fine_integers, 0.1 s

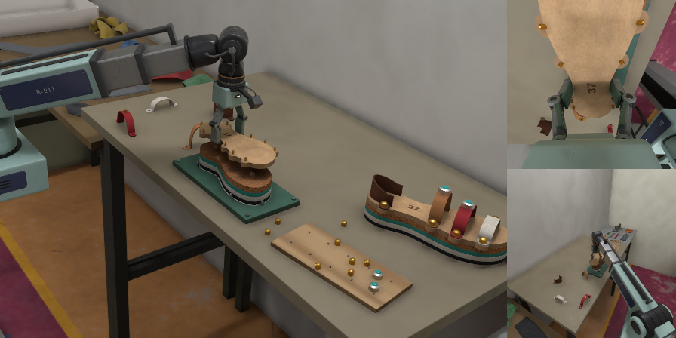R 514 -376 107, 0 1 -100, -100 -8 0, 63. Base. Camera -339 -1517 795, 56 68 -48, 79 -61 7
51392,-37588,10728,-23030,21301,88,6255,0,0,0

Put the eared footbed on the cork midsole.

50023,-39571,9524,-22213,22205,11,5272,-1,1,0
